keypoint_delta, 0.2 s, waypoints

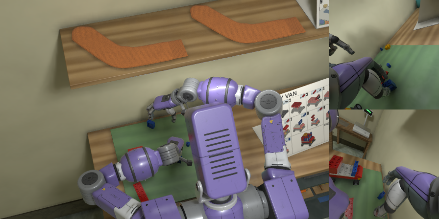R -7 1414 996, 0 100 0, -97 0 23, 75, tips 15 2 124, 24 91 125, 6 92 125, -10 40 66. L 53 1526 883, 0 100 3, -23 3 -97, 24, tips 15 -28 124, 24 -67 125, 6 -66 125, -10 -40 66. Base. Camera 2361, 0 81 59, 100 0 0

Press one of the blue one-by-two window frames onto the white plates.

R501499500504501499495501501t500499500m500500500r500500499 L500503500504499514497499488t500493500i500507500m500508500r500500501 B499500500
